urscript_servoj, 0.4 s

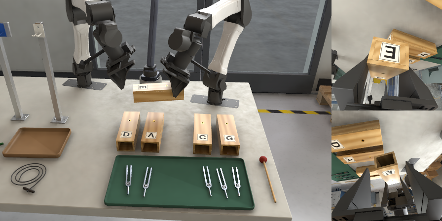R joints 44 18 72 78 63 -61, 298 -10 972, -19 44 -88, -95 -32 4, 75. L joints 27 -29 127 56 70 -38, 238 171 926, 20 -49 -84, 94 35 2, 60. Camera 1257 414 1495, -82 -22 -53, -26 97 0
servoj([0.7700, 0.3111, 1.2650, 1.3695, 1.1047, -1.0721]) # right
rq_move(0) # right
servoj([0.4761, -0.5075, 2.2205, 0.9789, 1.2171, -0.6598]) # left
rq_move(53) # left

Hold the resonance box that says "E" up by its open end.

servoj([0.8868, 0.3484, 1.3363, 1.1951, 1.1608, -1.0026]) # right
rq_move(87) # left
